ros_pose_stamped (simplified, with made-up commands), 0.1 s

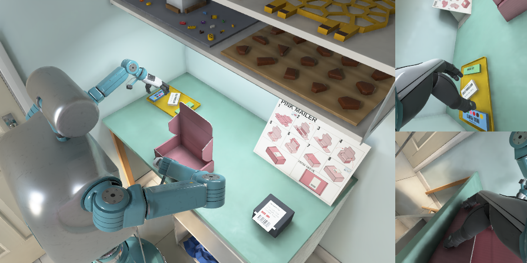R 383 35 833, 40 4 -91, -12 99 0, 93, tips 15 -8 124, 21 97 127, 5 102 125. L 609 418 938, 21 23 -95, -72 70 1, 72, tips 15 -3 124, 21 -90 126, 4 -90 125. Base. Camera -18 -707 1962, 43 54 -73, 77 -64 -3
right_pose: {position: {x: 0.3828, y: 0.0345, z: 0.8329}, orientation: {x: -0.059, y: 0.976, z: 0.010, w: 0.208}}
right_gripper: {position: 0.0928}
right_thumb: {thumb_x: 0.0154, thumb_y: -0.0084, thumb_z: 0.1239}
right_index: {index_x: 0.0210, index_y: 0.0972, index_z: 0.1268}
right_middle: {middle_x: 0.0045, middle_y: 0.1015, middle_z: 0.1249}
left_pose: {position: {x: 0.6093, y: 0.4183, z: 0.9385}, orientation: {x: -0.383, y: 0.910, z: 0.064, w: 0.144}}
left_gripper: {position: 0.0721}
left_thumb: {thumb_x: 0.0152, thumb_y: -0.0032, thumb_z: 0.1244}
left_index: {index_x: 0.0213, index_y: -0.0902, index_z: 0.1255}
left_middle: {middle_x: 0.0041, middle_y: -0.0904, middle_z: 0.1253}
base: {forward: 0.0000, left: 0.0000, turn_left: 0.000}

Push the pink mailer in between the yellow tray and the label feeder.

right_pose: {position: {x: 0.3834, y: 0.0346, z: 0.8326}, orientation: {x: -0.059, y: 0.976, z: 0.010, w: 0.207}}
right_gripper: {position: 0.0929}
right_thumb: {thumb_x: 0.0155, thumb_y: -0.0091, thumb_z: 0.1236}
right_index: {index_x: 0.0212, index_y: 0.1014, index_z: 0.1249}
right_middle: {middle_x: 0.0044, middle_y: 0.1014, middle_z: 0.1249}
left_pose: {position: {x: 0.6097, y: 0.4185, z: 0.9381}, orientation: {x: -0.383, y: 0.910, z: 0.064, w: 0.143}}
left_thumb: {thumb_x: 0.0154, thumb_y: -0.0037, thumb_z: 0.1243}
left_index: {index_x: 0.0215, index_y: -0.0905, index_z: 0.1253}
left_middle: {middle_x: 0.0038, middle_y: -0.0903, middle_z: 0.1256}
base: {forward: 0.0084, left: 0.0028, turn_left: -0.008}
